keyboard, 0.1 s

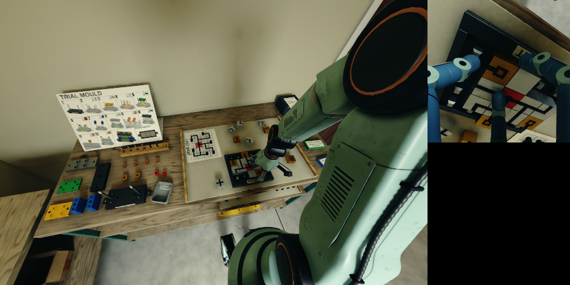R 216 623 297, -2 100 -1, -98 -2 -19, 52, tips 0 -32 146, 30 17 147, -30 17 146. Base. Camera 682, 0 80 59, 100 0 0

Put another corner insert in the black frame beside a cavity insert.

> z4
